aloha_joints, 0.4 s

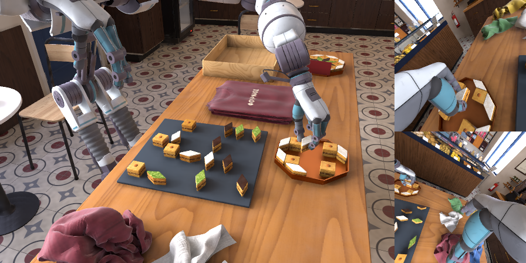R joints 25 109 11 127 -93 60 -134, 573 -391 407, 0 0 -100, 100 0 0, 119, tips 21 -14 152, 30 130 154, 6 130 155. L joints 107 33 -99 84 61 -47 41, 870 62 85, 0 1 -100, -92 38 1, 11, tips 21 -36 153, 23 -80 155, 9 -55 81. Torso joints 478. Base. Camera 1122 -764 652, -53 65 -54, 79 61 -5
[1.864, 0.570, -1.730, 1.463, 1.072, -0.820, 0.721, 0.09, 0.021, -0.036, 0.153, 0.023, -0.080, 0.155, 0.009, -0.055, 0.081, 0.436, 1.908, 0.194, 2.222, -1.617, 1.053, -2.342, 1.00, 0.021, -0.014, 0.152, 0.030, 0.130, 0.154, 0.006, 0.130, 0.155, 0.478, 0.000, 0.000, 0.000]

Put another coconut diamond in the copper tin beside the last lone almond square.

[1.823, 0.428, -1.677, 1.079, 1.376, -0.731, 0.233, 0.00, 0.022, -0.043, 0.151, 0.024, -0.073, 0.153, 0.009, -0.055, 0.081, 0.436, 1.906, 0.192, 2.223, -1.618, 1.053, -2.342, 1.00, 0.021, -0.014, 0.152, 0.030, 0.130, 0.154, 0.006, 0.130, 0.155, 0.478, 0.000, 0.000, 0.000]
